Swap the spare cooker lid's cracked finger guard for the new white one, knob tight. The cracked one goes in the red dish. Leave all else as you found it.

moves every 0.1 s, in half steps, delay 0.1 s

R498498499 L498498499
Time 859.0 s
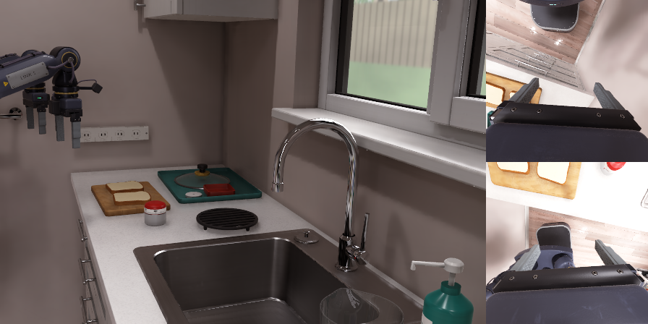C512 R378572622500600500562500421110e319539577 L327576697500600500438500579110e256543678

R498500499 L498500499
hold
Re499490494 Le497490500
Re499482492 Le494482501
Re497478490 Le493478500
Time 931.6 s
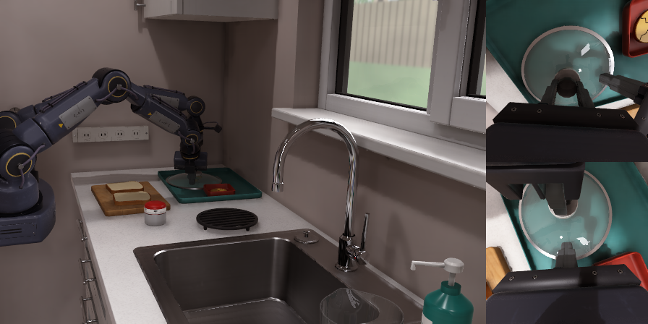C512 R457621712500586550600500499000e404530641 L457614733500600500488500401036e382542713

hold
L498502499500516500500
L498502499500536500500
L498502499500568500500
L498502499500596500500
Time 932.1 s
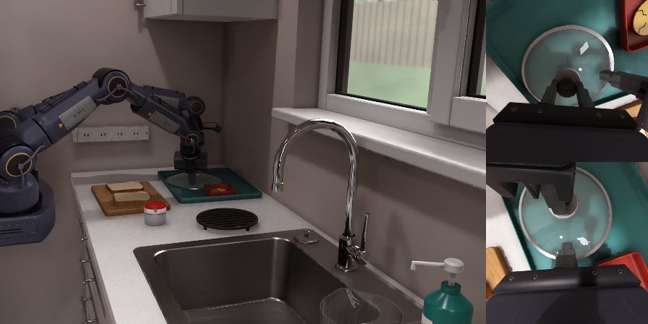C512 R457621712500586550600500499000e404531641 L457614733500600500476500403036e382542714

L496502499500610500500
L496502499500612500500
L496502499500614500500
L496502499500612500500
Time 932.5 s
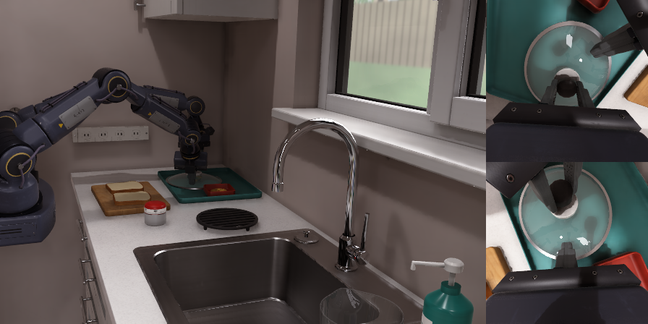C512 R457622712500586550600501499000e404531641 L457614733500600500416500445036e381542716

L496502499500614500500
L496502499500614500500
L496502499500614500500
L496502499500614500500
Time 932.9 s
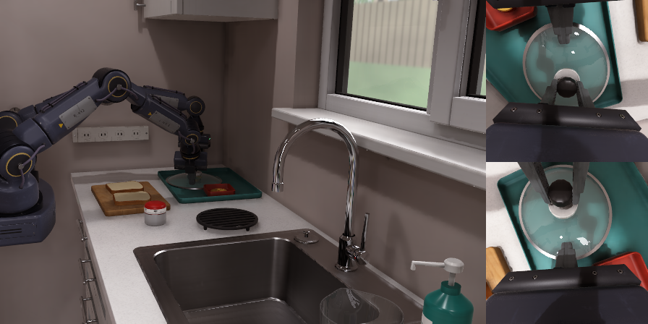C512 R457622712500586550600501499000e404530641 L457614733500600500403500525036e381542718

L494502498500616500500
L494502498500616500500
L494502498499614502500
L494502498499614502500
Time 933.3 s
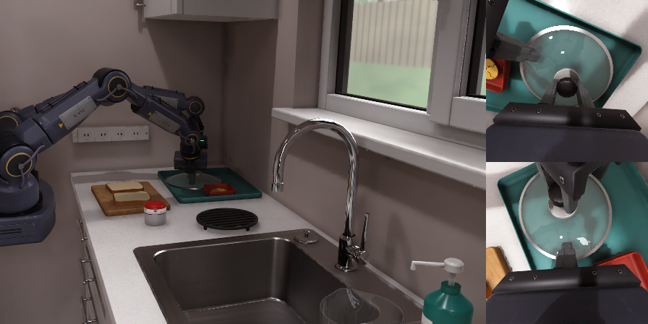C512 R457622712500586550600501499000e404530641 L457614733501600500453500588036e380543720

L494502498500614500500
L494502498500616500500
L494502500499612502500
L496502501501616503500
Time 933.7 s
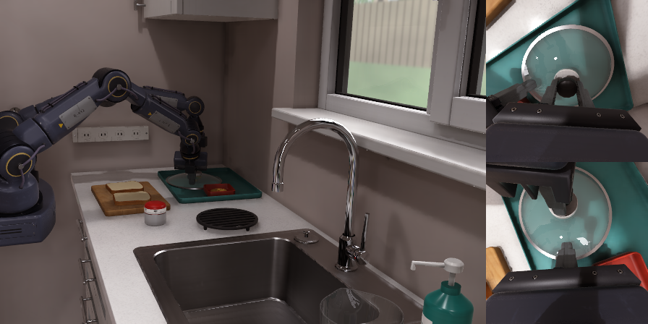C512 R457622712500586550600501499000e404530641 L457614733501600500533500594036e380543722

L496502501502616501500e500514513
L496502501500616500500
L496502501500614500500
L496502501500614500500
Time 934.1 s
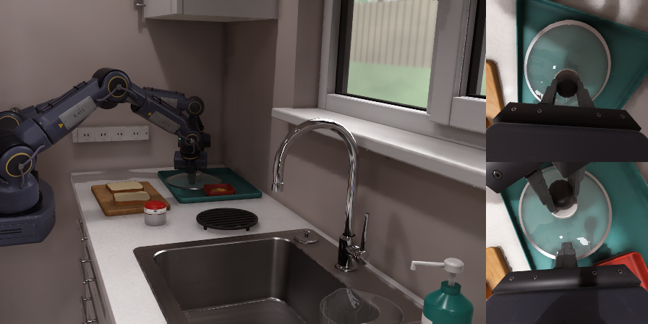C512 R457621712500586550600500499000e404531641 L457614732500600500592500539036e379545724

L496502501500616500500
L497502501500614500500
L497502501500610500500
L497502501500602500500
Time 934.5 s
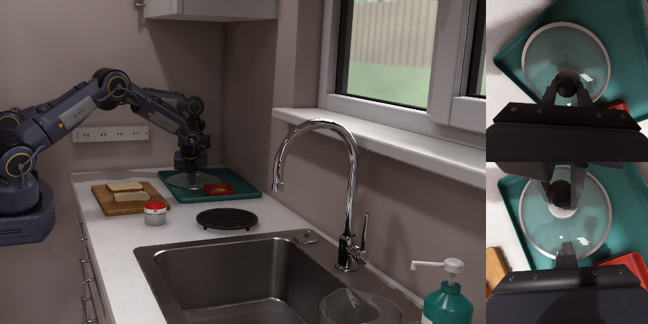C512 R457621712500586550600500499000e404531641 L457614732500600500591500458036e379546725

L497502501500574500500
L497502501500540500510
L498502499500516500500
hold
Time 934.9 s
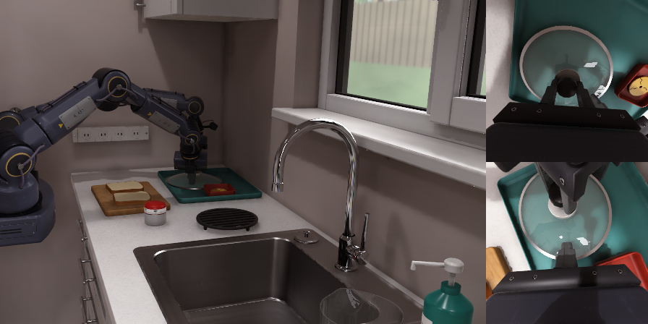C512 R457621712500586550600500499000e404531641 L457614733500600500555500417036e379547726

hold
hold
hold
hold
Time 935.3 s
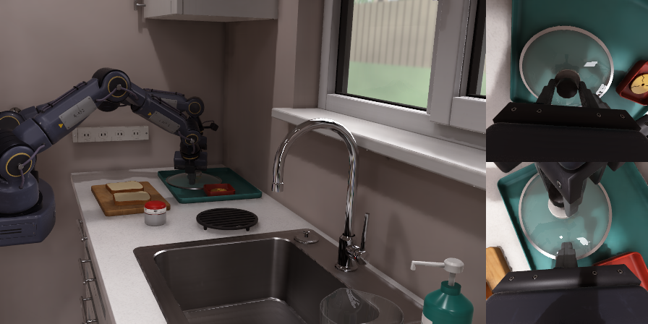C512 R457621712500586550600501499000e404531641 L457615733500600500554500416046e379547726

hold
L498496499500484500500
L498496499500464500500
L499496497500434500500
L498498499500406500500
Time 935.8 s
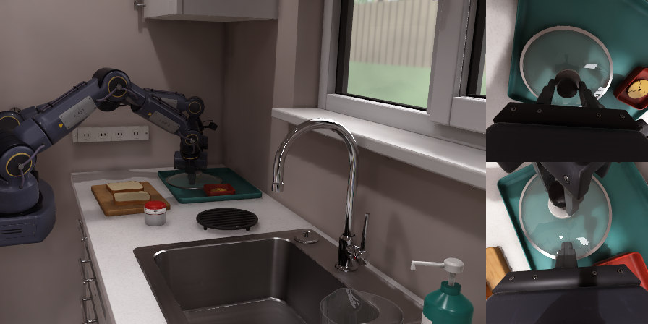C512 R457622712500586550600501499000e404531641 L457614733500600500564500423046e379547726

L498498499500392500500
L498498499502388501500
L499498497502386501500
R499506497 L499500497500388500500
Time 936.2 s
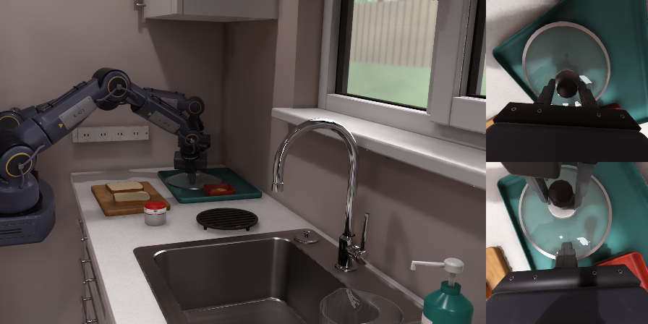C512 R457622712500586550600500499000e404531641 L457614733500600500599500487046e379546724

L498500499501386498500
L497498501500388500500e501502498
L498498499500386500500
L496500499500384500500
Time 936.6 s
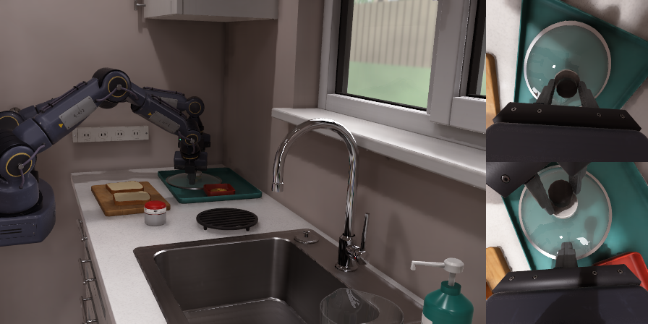C512 R457622712500586550600501499000e404530641 L457614733500600500569500572046e380545723

L497498497500388500500
L498498499500388500500
L498498499500386500500
L498498499500388500500
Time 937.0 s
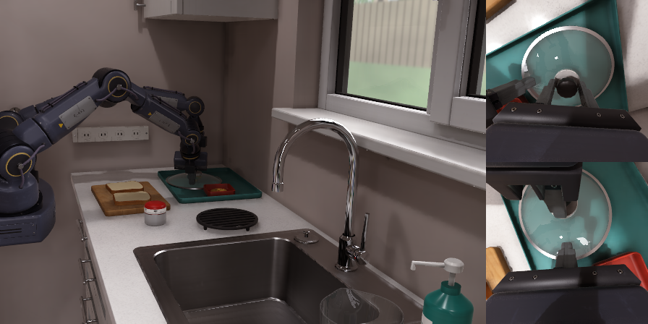C512 R457622712500586550600501499000e404531641 L457614733500600500503500600046e380544721

L498498499500388500500
L497500497500386500500
L497500497500388500500
L498498499500388500500
